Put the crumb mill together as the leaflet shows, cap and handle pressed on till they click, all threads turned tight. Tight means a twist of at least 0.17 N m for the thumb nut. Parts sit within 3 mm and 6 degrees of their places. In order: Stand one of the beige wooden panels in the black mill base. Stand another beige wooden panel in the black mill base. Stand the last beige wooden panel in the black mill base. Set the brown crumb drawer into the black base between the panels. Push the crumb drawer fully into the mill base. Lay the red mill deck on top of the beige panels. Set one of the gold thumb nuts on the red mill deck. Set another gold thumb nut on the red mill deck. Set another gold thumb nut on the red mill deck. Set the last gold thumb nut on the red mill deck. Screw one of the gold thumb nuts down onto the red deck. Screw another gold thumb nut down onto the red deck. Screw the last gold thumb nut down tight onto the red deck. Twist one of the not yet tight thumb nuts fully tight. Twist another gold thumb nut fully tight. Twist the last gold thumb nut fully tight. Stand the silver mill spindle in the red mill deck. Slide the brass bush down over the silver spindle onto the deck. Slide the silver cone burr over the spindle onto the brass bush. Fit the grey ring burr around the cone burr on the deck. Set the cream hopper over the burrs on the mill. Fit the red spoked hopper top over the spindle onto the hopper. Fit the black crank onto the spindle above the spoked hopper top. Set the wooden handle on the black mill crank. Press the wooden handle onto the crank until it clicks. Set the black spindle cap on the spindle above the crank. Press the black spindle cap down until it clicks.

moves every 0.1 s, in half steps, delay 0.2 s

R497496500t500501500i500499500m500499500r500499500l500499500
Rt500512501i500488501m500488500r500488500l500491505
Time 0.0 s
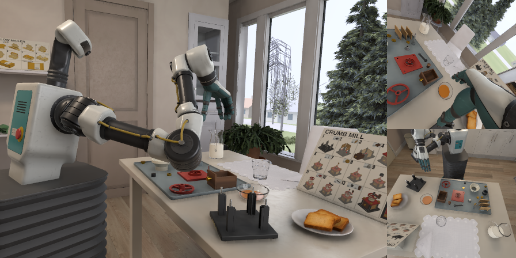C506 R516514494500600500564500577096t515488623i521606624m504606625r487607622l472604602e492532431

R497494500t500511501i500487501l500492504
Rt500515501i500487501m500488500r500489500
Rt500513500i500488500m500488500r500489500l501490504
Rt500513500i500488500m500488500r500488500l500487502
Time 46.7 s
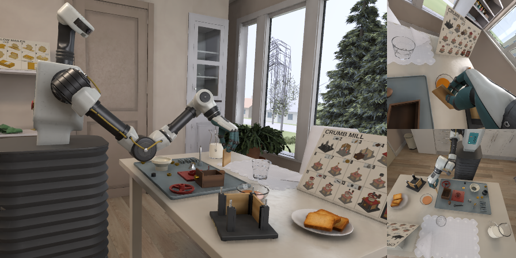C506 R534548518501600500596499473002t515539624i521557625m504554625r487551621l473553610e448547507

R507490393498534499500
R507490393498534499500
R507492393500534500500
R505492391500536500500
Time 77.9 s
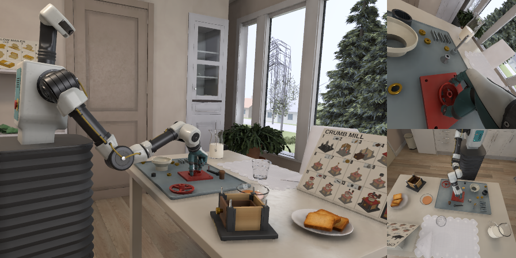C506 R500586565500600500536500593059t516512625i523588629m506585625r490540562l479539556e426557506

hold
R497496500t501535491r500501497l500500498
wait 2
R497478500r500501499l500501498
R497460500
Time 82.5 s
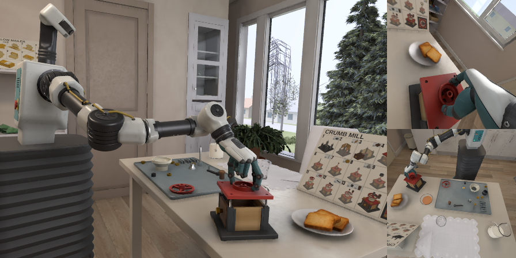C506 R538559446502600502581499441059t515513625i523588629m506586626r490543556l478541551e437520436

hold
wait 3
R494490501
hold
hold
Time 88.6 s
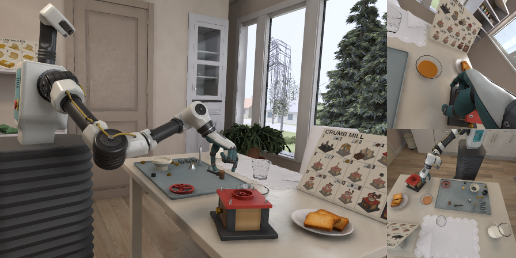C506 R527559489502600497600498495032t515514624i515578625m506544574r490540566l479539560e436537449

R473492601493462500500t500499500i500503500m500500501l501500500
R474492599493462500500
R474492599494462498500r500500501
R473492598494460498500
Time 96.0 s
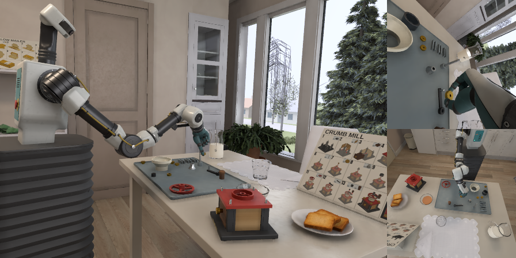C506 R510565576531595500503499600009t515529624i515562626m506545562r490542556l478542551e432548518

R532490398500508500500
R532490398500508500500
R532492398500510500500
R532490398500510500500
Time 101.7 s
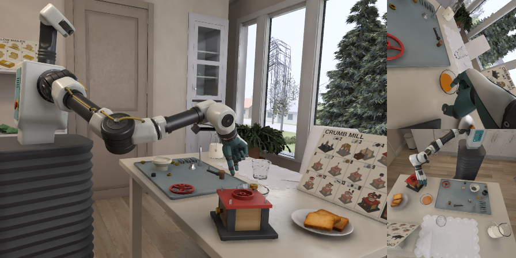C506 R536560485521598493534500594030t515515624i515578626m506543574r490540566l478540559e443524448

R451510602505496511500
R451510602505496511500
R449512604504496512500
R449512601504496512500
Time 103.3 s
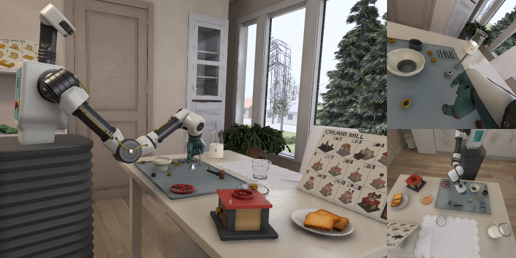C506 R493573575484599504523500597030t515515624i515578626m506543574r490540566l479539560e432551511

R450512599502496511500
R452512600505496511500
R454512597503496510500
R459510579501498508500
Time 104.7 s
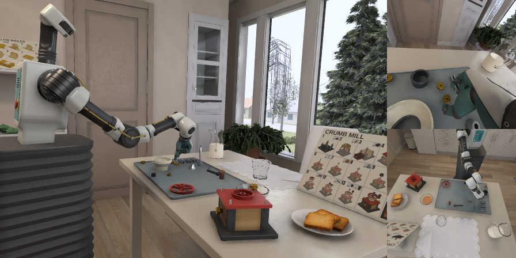C506 R475579612470595506517500598030t515515624i515578626m506543574r490540566l479539560e424540539

R498496499
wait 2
R497510500t500505500i500495500
R497522500
R496532499i500495500
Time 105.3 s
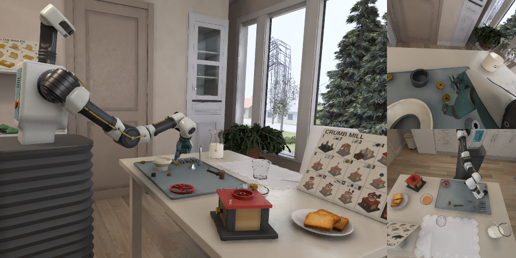C506 R475579612470595506517500598030t515515624i515578626m506543574r490540566l479539560e424540538

R497532500t500504500i500494500
R496526499t500503500i500494500
R498514499t500503500i500494500
Rt500504500i500494500
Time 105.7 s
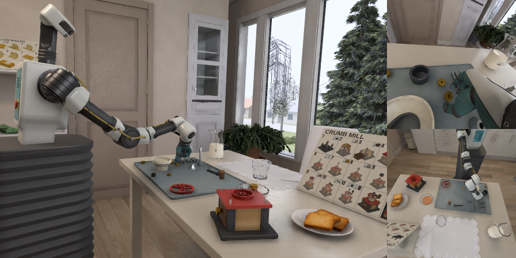C506 R475585612469595506517500599023t515520624i515573626m507543574r490540566l479539560e424541538

Rt500504500i500494500
R497496500t500504500i500494500
Rt500504500i501493500
Rt500504500
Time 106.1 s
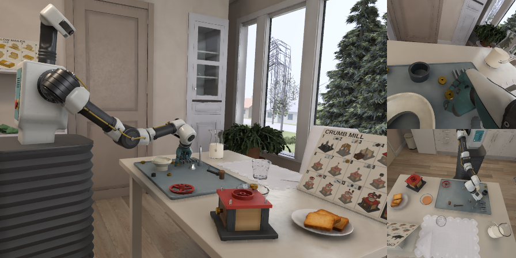C506 R475588612470595506517500598015t515524624i515566626m507543574r490540566l479539560e424541538

Rt500503499i501495498
Rt500509498i501491497m500500498r500500497l500500498
Rt501514496i502486495m500500497
R497494500t501515496r500500497l501500497
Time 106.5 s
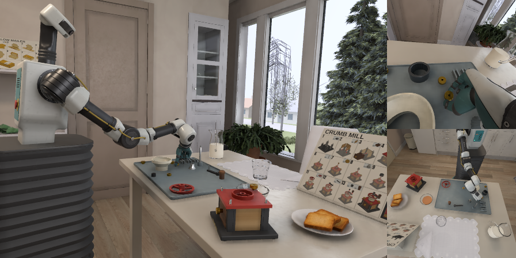C506 R475588612470595506517500598012t515526625i516562626m507543574r490540566l479539560e424541538

R497478500t501516496i502486495m500500497r500500497l501501497
R497462500t501515496m500500497r500500497
R497454500m500500497r500500497l500500498
R496458499m500500497r500500497l500500498
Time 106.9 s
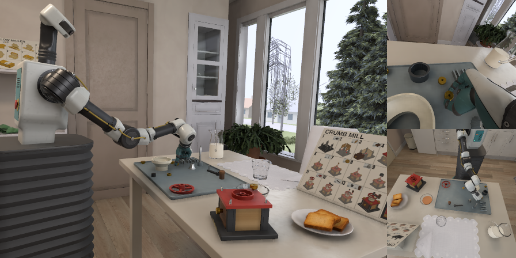C506 R475587612469595506517500598010t516527624i516561625m507544571r490540563l479539556e424541538

R497472500
R497488500m500500497r500501497l500501498
hold
Rm500500497l500501498
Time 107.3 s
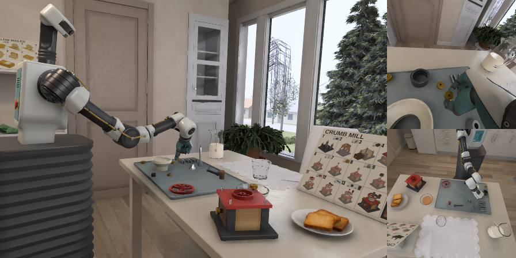C506 R475579612470595506517500598010t516527624i515560625m507544567r490540559l479540554e424540538

R500494497r499501498
R508480481497506500500
R520466461497512500500m500501498r499501499l500501499
R537468433497520500500
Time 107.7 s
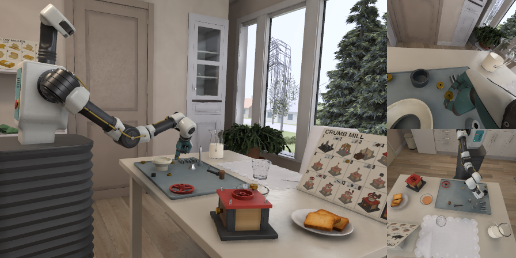C506 R475579611469595506518500598010t516527624i515560625m507544564r490541557l478541552e424540538

R549478412496526502500
R556484403495530504500
R557484401495532504500
R553486403496530502500
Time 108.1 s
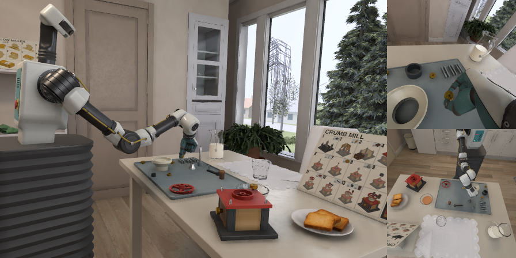C506 R484574596470595508533503594010t516527624i515560625m507545562r490542556l478542551e426545531

R554486401496530502500
R552484402498530503500
R551484399498530503500
R549484398496530502500
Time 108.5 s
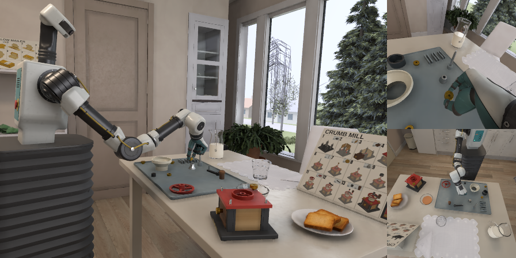C506 R497571576470595512553506584010t516527624i515561625m507545562r490542556l478542551e432549515

R549484398497530500500
R548486400497530500500
R548486397497530500500
R546484396497530500500
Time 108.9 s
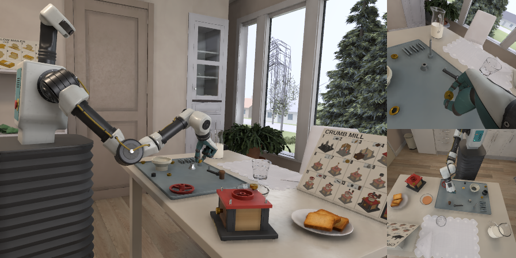C506 R508569554472594517570508570010t516527624i515561625m507545562r490542556l478542551e437550497

R545484394497530500500
R543484396497530500500
R542484395498530499500
R539484395498528499500
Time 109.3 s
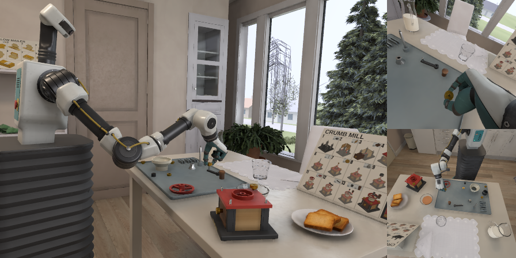C506 R518566532475595521584510553010t516527624i515561625m507545562r490542556l478542551e441546479

R539484395498528499500
R540484394498530499500
R536486396498530499500
R535484395498530496500
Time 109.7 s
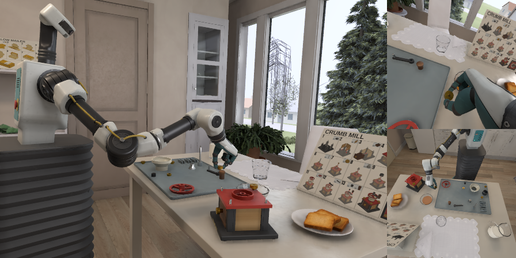C506 R527564510481595525594510534010t516527624i515561625m507545562r490542556l478542551e442539462

R536484393498530496500
R534484392500530497500
R531484393500530497500
R531484393498530496500
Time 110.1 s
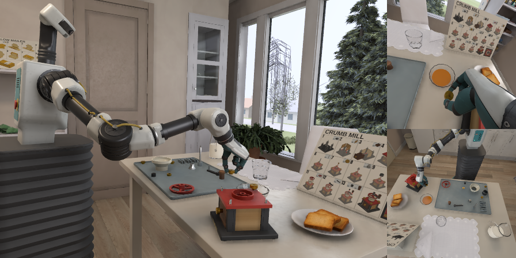C506 R536562488488595528599509512010t516527624i515561625m507545562r490542556l478542551e441529448

R530482394499528494500
R529484393499528494500
R528482390499530494500
R527484392499530494500
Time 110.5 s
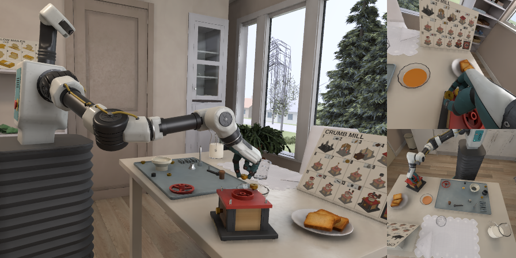C506 R544559465497596529599506491010t516527624i515561625m507545562r490542556l478542551e440520440

R525484395499528494500
R520490409498526496500
R515500430498520496500
R507518459498512499500
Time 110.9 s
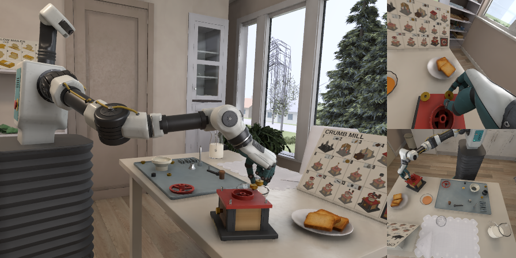C506 R551556442506596529596503471010t516527624i515560625m507545562r490542556l478542551e442516440

R501528484498506499500
R496520499
R494504501
hold
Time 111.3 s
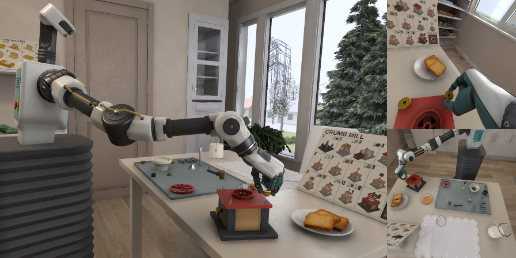C506 R553561434509596528593502463010t516527624i515560625m507545562r490542556l478542551e446518446

hold
R493496503
hold
R493496503
R490498503
R489498505501500498500
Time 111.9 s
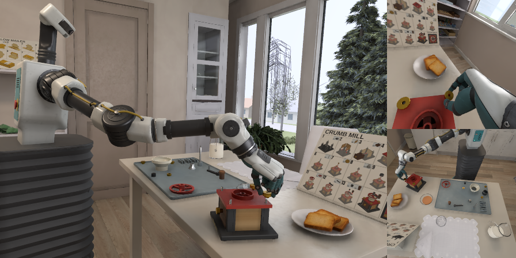C506 R553561434509596527593501463010t516527624i515560625m507545562r490542556l478542551e445518446

hold
hold
hold
hold
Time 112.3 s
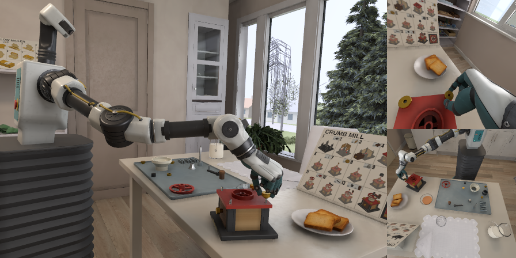C506 R553562434510596528593501463010t516527624i515560625m507545562r490542556l478542551e444518445

hold
R492494501
hold
R492492501
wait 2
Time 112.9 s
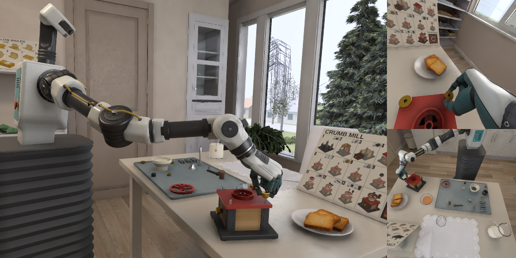C506 R552562435510595528593501463010t516527624i515560625m507545562r490542556l478542551e444518444

R496496499
R497498498
hold
hold
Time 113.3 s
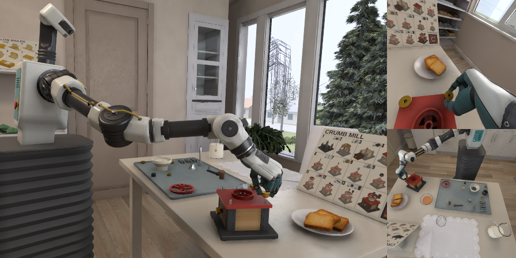C506 R553562434510595528593501463010t516527624i515560625m507545562r490542556l478542551e444518444

R494494501
hold
hold
R494500501501500498500
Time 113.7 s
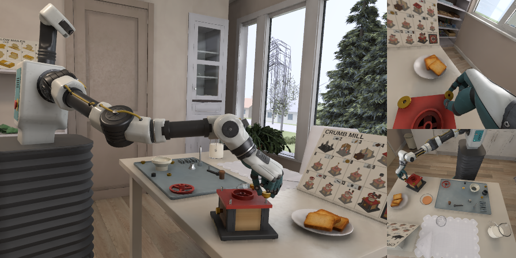C506 R553562434510596528593501463010t516527624i515560625m507545562r490542556l478542551e444518445

R494506501
R493510500501500498500
R494510501
hold
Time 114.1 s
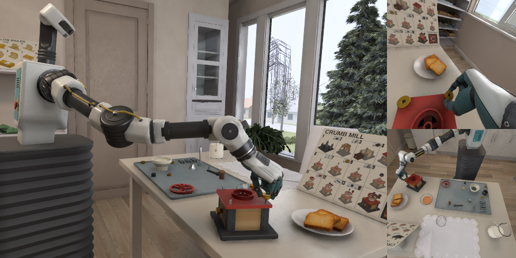C506 R553563434510595529593501463010t516527624i515560625m507545562r490542556l478542551e444519445

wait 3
Rt500508498i501493498
Rt500501500i500500501
Rt500498500i500502500
R493490500t500496500i500504500
R494476501t500490500i500513499m500500502r500499502l500499501
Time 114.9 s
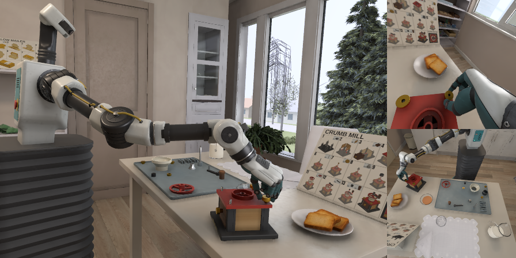C506 R553565434511595529593501463012t516526624i515561626m507545562r490542556l478542551e444519446

R493462503t500489500i500515499m500499507r501497503l500500503
R493470503t500495500i500510500m500499506r500499506l500499504
R493486500t499500500m499500506l501497504
Rm499500506r500500504l501498505
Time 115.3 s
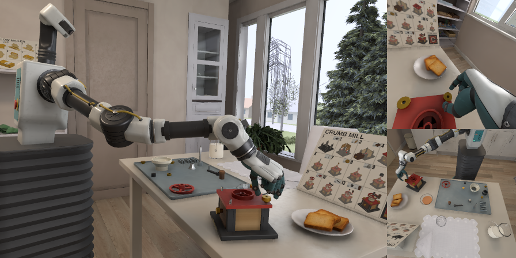C506 R553561434511595529593501463025t516518624i515572625m507544565r490541558l478541552e444518444

Rr500500502
Rr500500502
Rr500500502l500500502
R491482509500498500500t500498500i500502500m500500501r500500502
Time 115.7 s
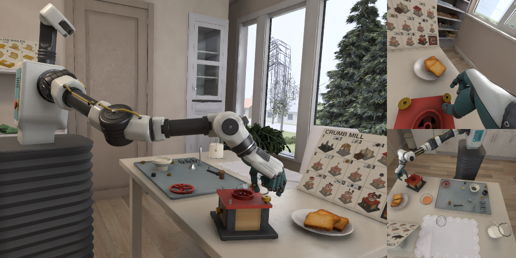C506 R553560434511595529593501463027t515518624i515576626m506544573r490540563l479539558e444517444

R488458521500494500500r500500502
R481454545497484500500
R469476576497474505500
R463500598495468507500
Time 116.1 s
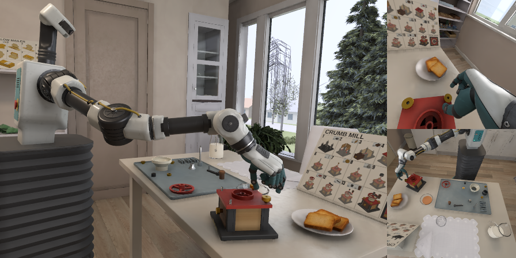C506 R553557436510595529594501465029t515517624i515577626m506544574r490540565l478539559e443516442

R462508607497466505500
R463510606497464505500
R462510603497464505500
R463510606497464505500
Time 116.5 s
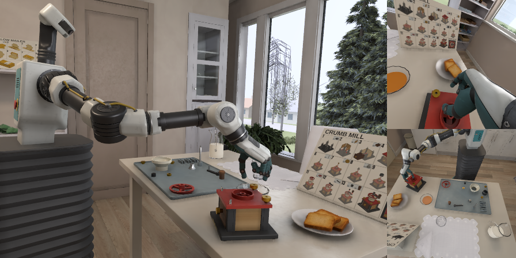C506 R546555455501596527599503485030t515516624i515578626m506544574r490540566l478539560e440515437

R460510606498464503500
R461510605496466502500
R459510603496466502500
R461510605496466502500
